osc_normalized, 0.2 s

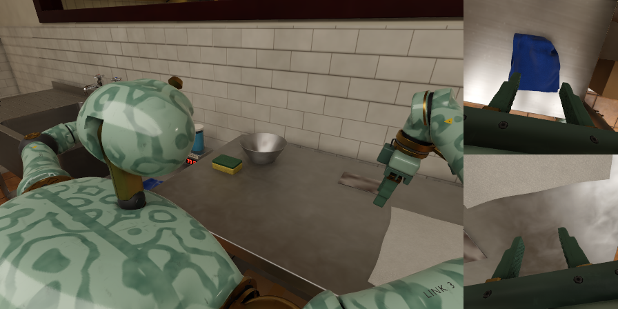R 575 -292 1022, -1 20 -98, -100 -1 1, 50. L 552 536 885, 22 -1 -98, 1 -100 1, 58. Camera -32 -298 1384, 73 51 -45, 57 -82 -1

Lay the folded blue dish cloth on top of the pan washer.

[0.000, 0.000, 0.000, 0.000, 0.000, 0.000, 0.08, -0.162, -0.054, 0.256, 0.010, 0.083, -0.012, -0.05]
